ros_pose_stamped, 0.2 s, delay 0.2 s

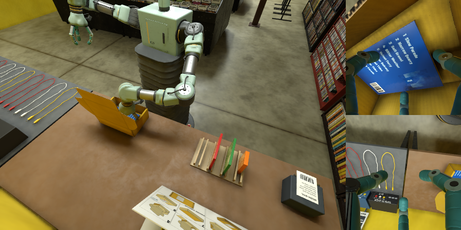R 375 -372 338, 25 -7 -97, 26 97 0, 62, tips 0 -39 146, 34 20 147, -33 20 147. L 504 54 35, 5 -26 -97, -19 95 -26, 104, tips 0 63 144, 47 -27 146, -56 -30 145. Base. Camera 835 624 768, -53 -37 -76, -57 82 0
right_pose: {position: {x: 0.3753, y: -0.3721, z: 0.3384}, orientation: {x: 0.130, y: 0.983, z: -0.018, w: 0.129}}
right_gripper: {position: 0.0618}
right_thumb: {thumb_x: 0.0000, thumb_y: -0.0388, thumb_z: 0.1463}
right_index: {index_x: 0.0340, index_y: 0.0197, index_z: 0.1468}
right_middle: {middle_x: -0.0332, middle_y: 0.0197, middle_z: 0.1467}
left_pose: {position: {x: 0.5039, y: 0.0541, z: 0.0346}, orientation: {x: -0.096, y: 0.987, z: -0.131, w: 0.013}}
left_gripper: {position: 0.1039}
left_thumb: {thumb_x: 0.0000, thumb_y: 0.0627, thumb_z: 0.1438}
left_index: {index_x: 0.0467, index_y: -0.0265, index_z: 0.1461}
left_middle: {middle_x: -0.0560, middle_y: -0.0298, middle_z: 0.1447}
base: {forward: 0.0000, left: 0.0000, turn_left: 0.000}

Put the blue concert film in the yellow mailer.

right_pose: {position: {x: 0.3748, y: -0.3734, z: 0.3382}, orientation: {x: 0.130, y: 0.983, z: -0.018, w: 0.130}}
right_gripper: {position: 0.0620}
right_index: {index_x: 0.0340, index_y: 0.0200, index_z: 0.1466}
right_middle: {middle_x: -0.0334, middle_y: 0.0197, middle_z: 0.1471}
left_pose: {position: {x: 0.5066, y: 0.0402, z: 0.0287}, orientation: {x: -0.095, y: 0.995, z: -0.011, w: 0.002}}
left_gripper: {position: 0.1421}
left_thumb: {thumb_x: 0.0000, thumb_y: 0.0820, thumb_z: 0.1471}
left_index: {index_x: 0.0706, index_y: -0.0406, index_z: 0.1468}
left_middle: {middle_x: -0.0702, middle_y: -0.0406, middle_z: 0.1467}
base: {forward: 0.0002, left: 0.0000, turn_left: 0.000}
